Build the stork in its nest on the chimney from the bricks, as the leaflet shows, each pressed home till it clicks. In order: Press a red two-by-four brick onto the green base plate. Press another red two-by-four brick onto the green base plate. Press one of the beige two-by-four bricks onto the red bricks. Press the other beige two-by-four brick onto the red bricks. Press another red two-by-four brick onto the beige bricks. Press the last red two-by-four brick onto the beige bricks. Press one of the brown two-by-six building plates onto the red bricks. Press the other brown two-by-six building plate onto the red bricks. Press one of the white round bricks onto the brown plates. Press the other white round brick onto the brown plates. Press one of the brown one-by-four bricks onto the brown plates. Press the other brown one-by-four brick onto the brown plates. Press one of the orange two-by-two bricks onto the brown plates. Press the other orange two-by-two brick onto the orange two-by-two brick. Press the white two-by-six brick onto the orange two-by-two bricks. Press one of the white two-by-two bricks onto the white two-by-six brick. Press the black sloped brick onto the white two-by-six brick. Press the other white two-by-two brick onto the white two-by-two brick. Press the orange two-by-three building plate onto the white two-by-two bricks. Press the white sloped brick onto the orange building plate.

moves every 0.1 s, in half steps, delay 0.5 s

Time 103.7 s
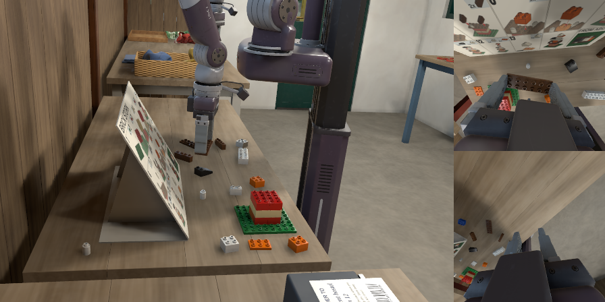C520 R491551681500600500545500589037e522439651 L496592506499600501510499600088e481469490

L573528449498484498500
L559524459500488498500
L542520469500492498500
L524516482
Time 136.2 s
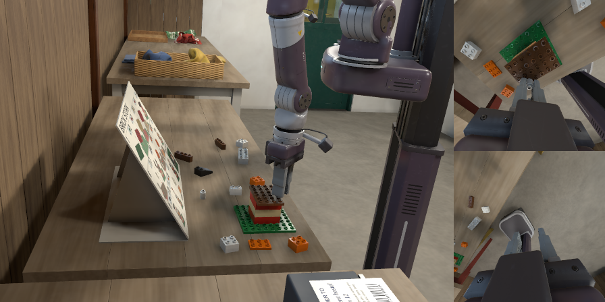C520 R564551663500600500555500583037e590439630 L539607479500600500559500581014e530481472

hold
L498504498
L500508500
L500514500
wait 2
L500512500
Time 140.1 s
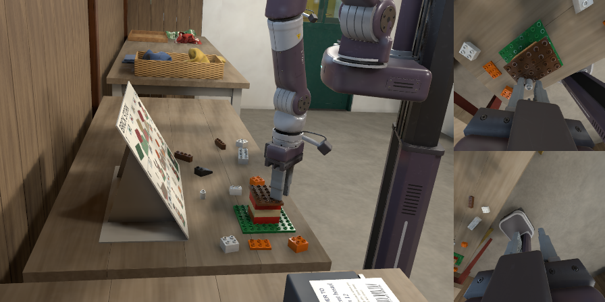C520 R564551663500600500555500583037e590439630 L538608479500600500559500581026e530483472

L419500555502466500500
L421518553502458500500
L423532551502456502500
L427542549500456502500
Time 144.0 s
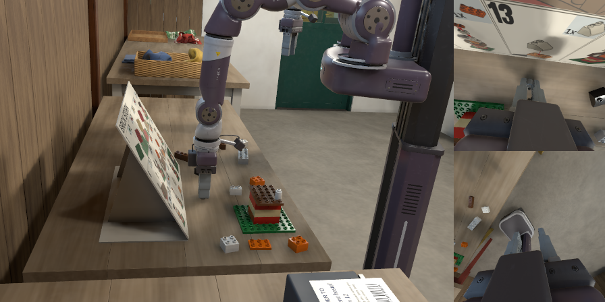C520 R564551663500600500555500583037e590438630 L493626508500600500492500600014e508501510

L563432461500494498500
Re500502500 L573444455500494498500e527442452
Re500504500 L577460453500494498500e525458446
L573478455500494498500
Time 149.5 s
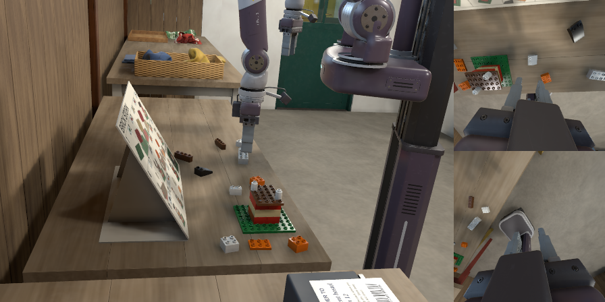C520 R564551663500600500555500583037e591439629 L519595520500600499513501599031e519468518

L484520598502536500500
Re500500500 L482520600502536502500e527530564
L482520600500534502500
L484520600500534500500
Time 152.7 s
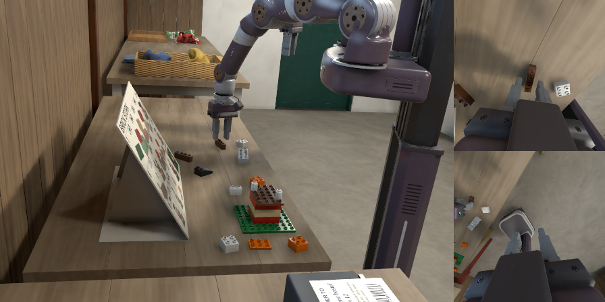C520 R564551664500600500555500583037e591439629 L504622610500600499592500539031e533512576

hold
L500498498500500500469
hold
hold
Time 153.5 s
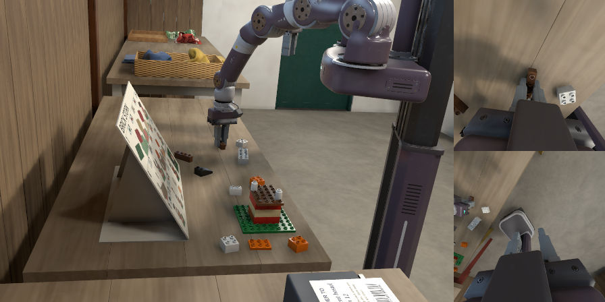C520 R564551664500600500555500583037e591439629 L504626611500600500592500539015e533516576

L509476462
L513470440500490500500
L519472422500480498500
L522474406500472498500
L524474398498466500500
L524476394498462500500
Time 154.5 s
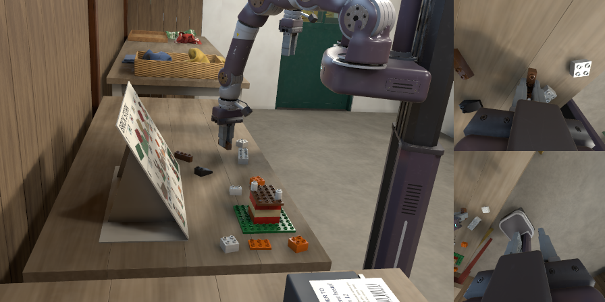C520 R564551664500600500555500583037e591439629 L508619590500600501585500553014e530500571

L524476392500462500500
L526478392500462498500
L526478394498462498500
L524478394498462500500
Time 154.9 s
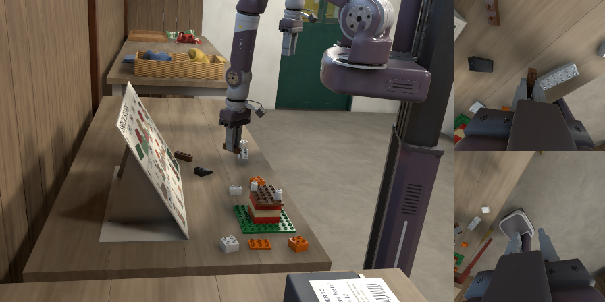C520 R564551664500600500555500583037e591439629 L514613565500600501563500577014e524488558

L524478394498462500500
L526478394498462500500
L526478392498460500500
Re500502500 L524478392498460500500e502482386
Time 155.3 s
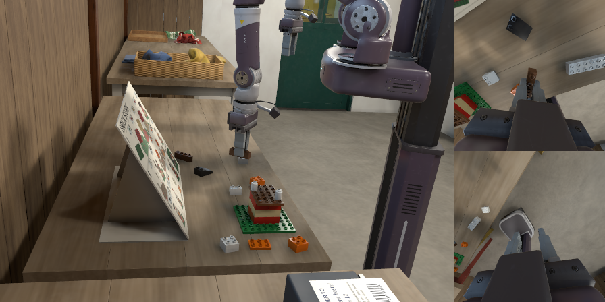C520 R564551664500600500555500583037e591439630 L519609544500600501542499591014e520483545

L522480396496464500500
L522486406496468498500
L519490422498474498500
L513496446498486500500
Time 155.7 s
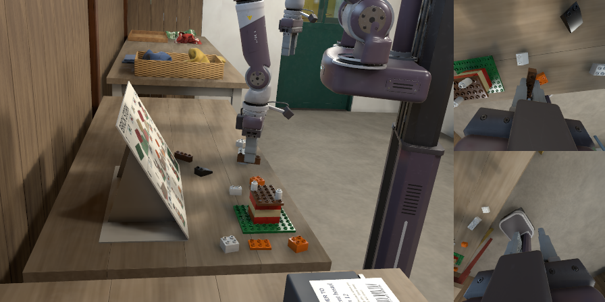C520 R564551663500600500555500583037e591439630 L525604518500600501511499599014e518478517

L507502468
L504502486
L500500496
hold
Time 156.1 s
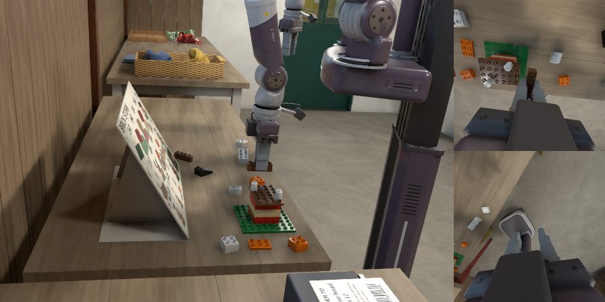C520 R564551663500600500555500583037e591439629 L529600498500600501487499599014e522474495

hold
hold
hold
hold
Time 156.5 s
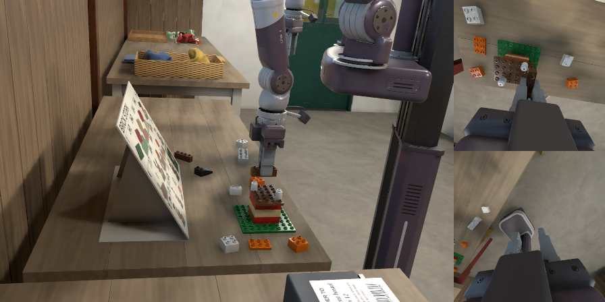C520 R564551663500600500555500583037e591439629 L530601494500600500485500599014e524475491

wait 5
L502498502
hold
hold
hold
L502506502
L504516504
L504524502
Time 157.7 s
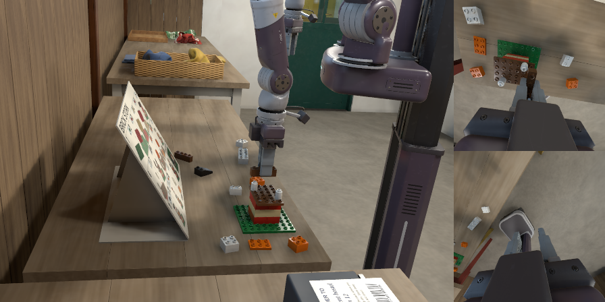C520 R564551663500600500555500583037e591439629 L530601494500600500485500599014e523475491

L502526500
L502522498
L502516498
L502508498
hold
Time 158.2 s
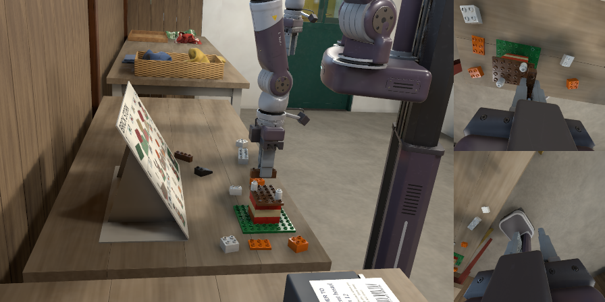C520 R564551663500600500555500583037e591439629 L530603494500600500485500599014e523477491

hold
hold
hold
hold
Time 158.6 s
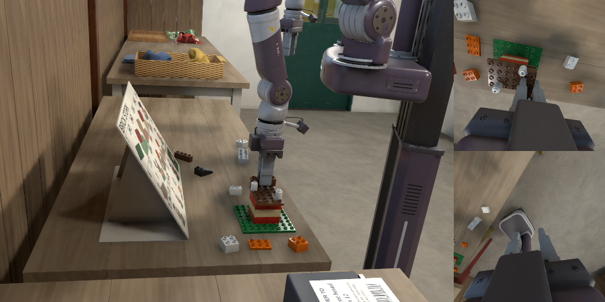C520 R564551663500600500555500583037e591439629 L530608494500600500485500599014e521482490

hold
L500502498
L500502496
L500504496
L502504498
L502510500
L502518500
L502516500
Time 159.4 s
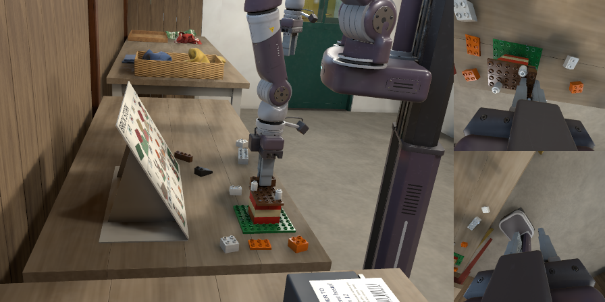C520 R564551663500600500555500583037e591439629 L530608494500600500485500599014e521482490

hold
L502508500
L502504500
L502502500
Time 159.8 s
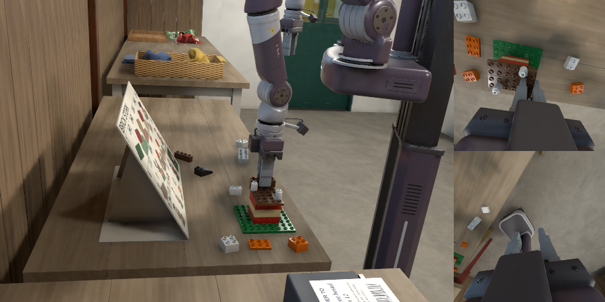C520 R564551663500600500555500583037e591439629 L530609494499600500485500599014e521483490

hold
hold
L502502500500500500510
L502502500500500500509
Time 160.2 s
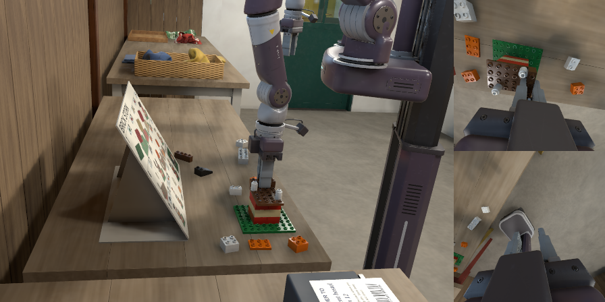C520 R564551663500600500555500583037e591439629 L530609494500600500485500599014e521483490

hold
hold
hold
hold
L500480502500500500508
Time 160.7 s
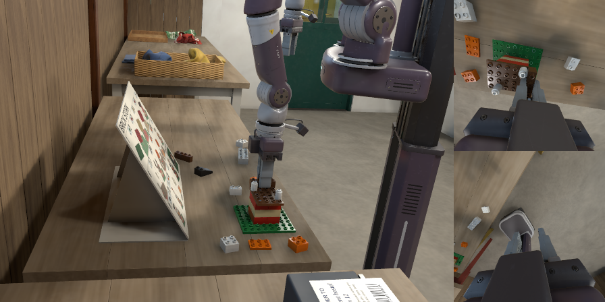C520 R564551663500600500555500583037e591439629 L530609494500600500485500599020e521483490

L498458504
L494440512
L484434526
L469446549500506500500
L455466569500512498500
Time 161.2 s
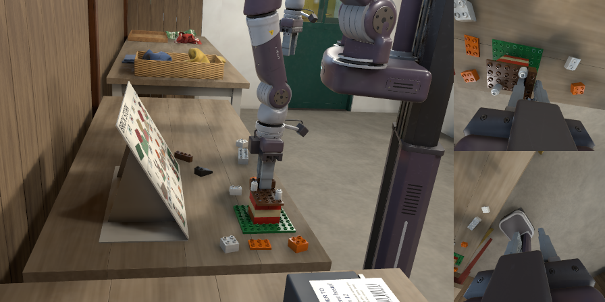C520 R564551663500600500555500583037e591439629 L530609494500600500485500599023e521483490

L445492579502518500500
L443512581502522500500
L445522579502524500500
L447524579502524500500
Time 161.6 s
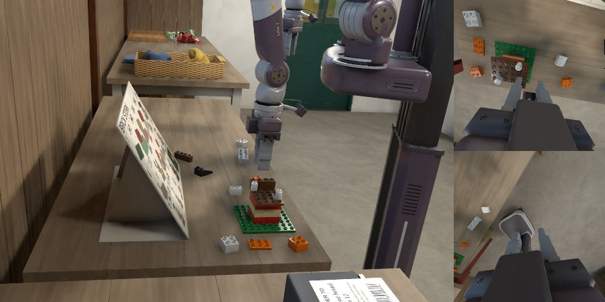C520 R564551663500600500555500583037e591439629 L527596498500600500486500599031e524471495

Re500498500 L447524579500524502500e495532566
Re500498500 L445526579500524502500e499536564
L447526581500524502500
L447524583502524500500
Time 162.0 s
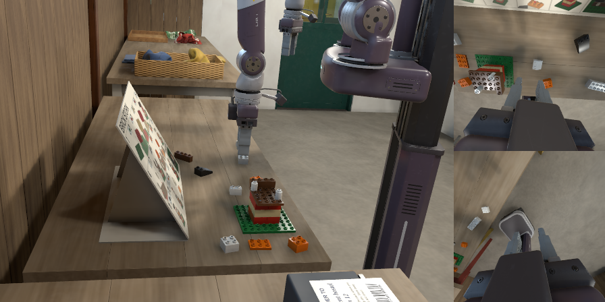C520 R564551663500600500555500583037e591439629 L514596518500600500502500600031e519470517

L445526583502524500500
L445526581502524502500
L445526581502524502500
L445526583502524502500
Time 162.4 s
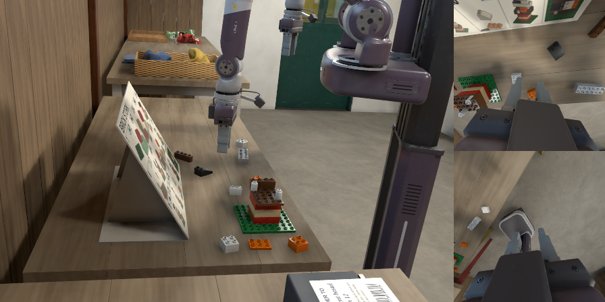C520 R564551663500600500555500583037e591439629 L502602535500600499520501598031e518477531

L445526581502524502500
L447526579502522500500
L453524569502520500500
L463524557502516502500
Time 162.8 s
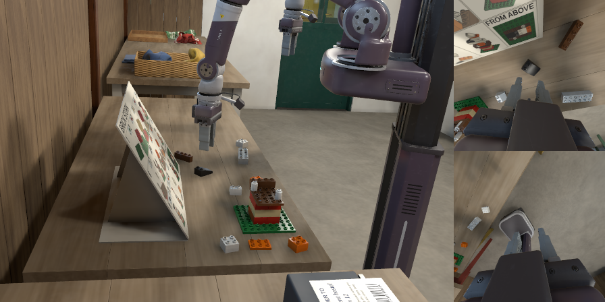C520 R564551664500600500555500583037e591439629 L491607550500600499535501594031e516484540

L475520538
L486514520
L494506508
hold
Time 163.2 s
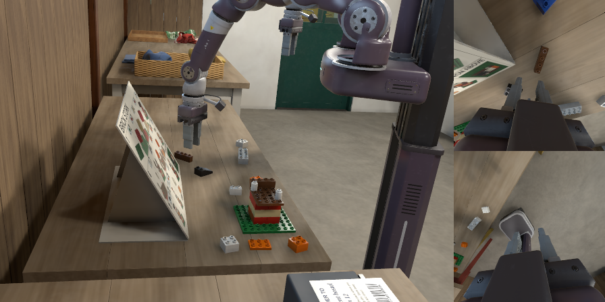C520 R564551664500600500555500583037e591439629 L478613570501600499552500585031e515501551

hold
L502500498
hold
hold
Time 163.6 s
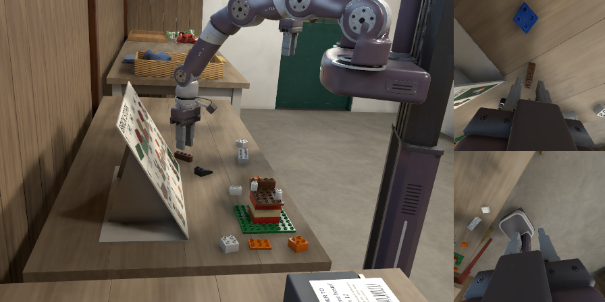C520 R564551664500600500555500583037e591439629 L474617575501600500555500583031e515508553

hold
L498512500500502500500
L496526500
L500534500
L500534498
L502524498
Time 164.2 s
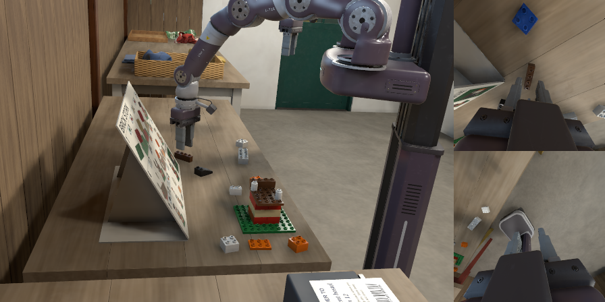C520 R564551664500600500555500583037e591439629 L474617575500600500555500583031e515508553

L502512498
L502504500
hold
hold
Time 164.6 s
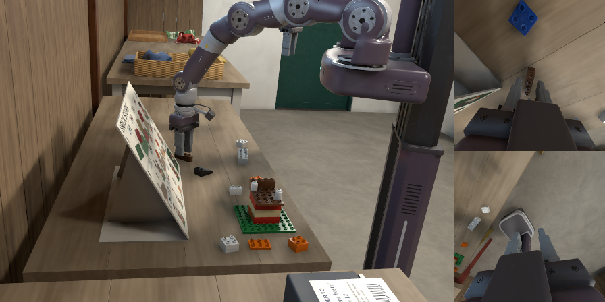C520 R564551664500600500555500583037e591439629 L474624576501600500556500583031e515516553

hold
hold
hold
L502498496
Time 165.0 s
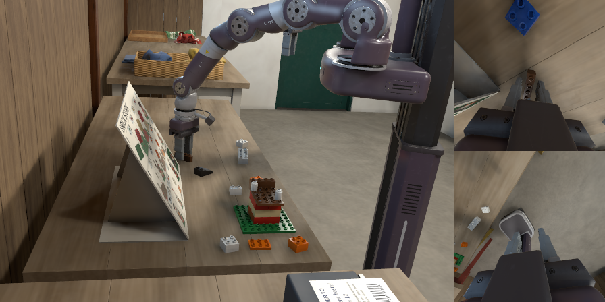C520 R564551664500600500555500583037e591439629 L474626576500600500556500583031e516518553

hold
hold
hold
L500498498500500500469
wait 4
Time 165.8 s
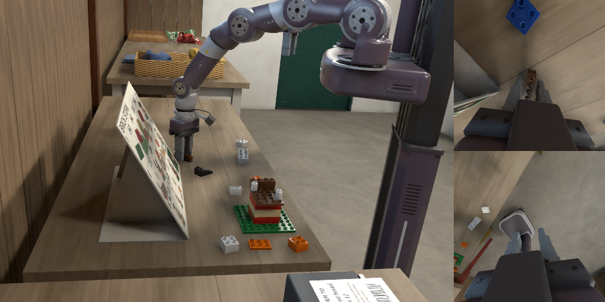C520 R564551664500600500555500583037e591439629 L474626576500600500556500583031e516518553

hold
L506480492
L510462484
L519452468500496500500
L531450447500490500500
L541452431500486500500
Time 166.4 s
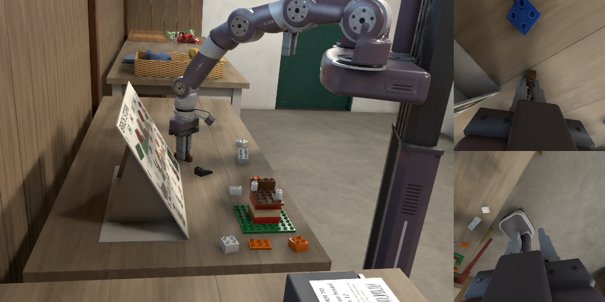C520 R564551664500600500555500583037e591439629 L474626575500600500556500583014e515518553

L547456421500482498500
L549462415498480498500
L549466413498480498500
L551466413500480498500
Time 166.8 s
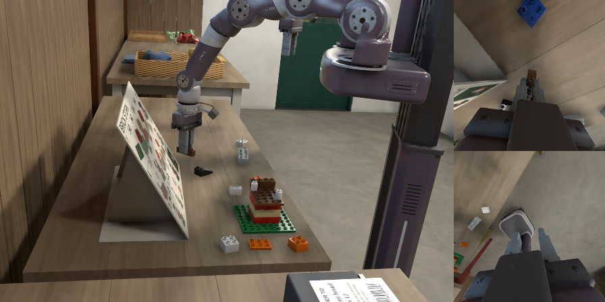C520 R564551664500600500555500583037e591439629 L477618571499600500554500584014e515508552

L551466413500482498500
L551470413498482498500
L551472413498480498500
L551476413498480498500
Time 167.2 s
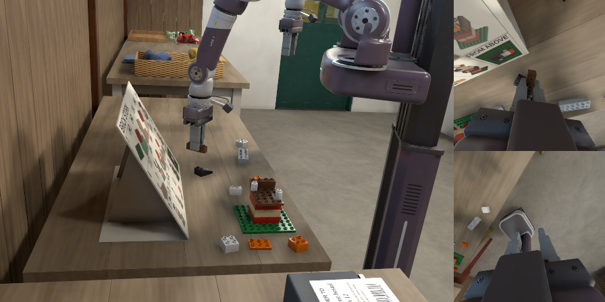C520 R564551664500600500555500583037e591439629 L488608551499600500541500591014e515488541

L553480411498480498500
L553486409500480500500
L553490409500482500500
L553494409500482498500
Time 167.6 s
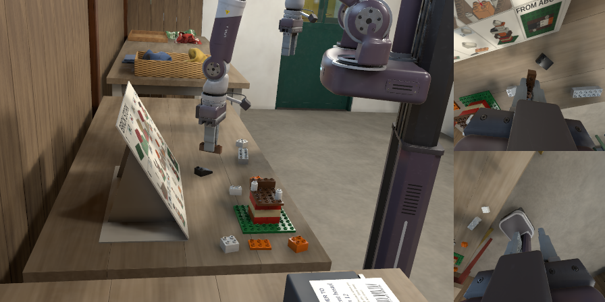C520 R564551663500600500555500583037e591439629 L498602533499600501527500596014e517478529

L551498411500480498500e511496418
Re494496506 L551498411500480500500e515498414
L551500411500482500500
L553502409498480500500
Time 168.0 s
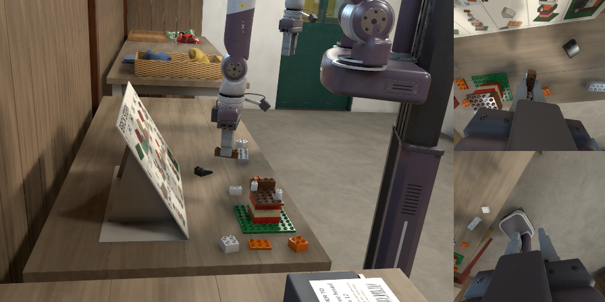C520 R564551663500600500555500583037e591439629 L510599513499600500513500599014e520473514

L551500411498480500500
L547502423498484500500
L539506435498488498500
L525508456
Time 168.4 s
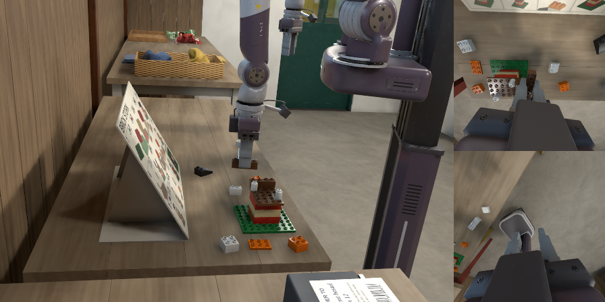C520 R564551663500600500555500583037e590438630 L521599494500600501499499600014e524472494

L516508476
L506504488
L502500496
hold
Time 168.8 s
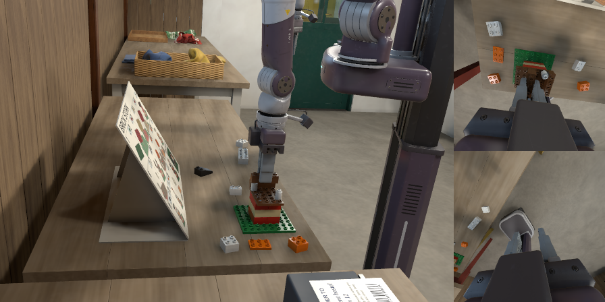C520 R564551663500600500555500583037e590438630 L530599479499600501487499599014e531473481

hold
hold
hold
hold
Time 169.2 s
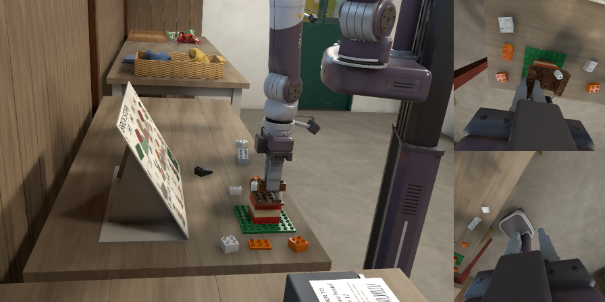C520 R564551663500600500555500583037e590438630 L532601474500600500486500599014e534474475

L500500502
hold
hold
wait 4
L504506500500498500500
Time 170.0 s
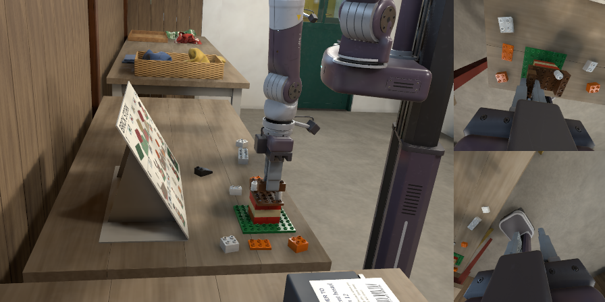C520 R564551663500600500555500583037e590438630 L532601474500600500486500599014e534474475

L506514500
L504522500
L502526502
L502524502
L502516502
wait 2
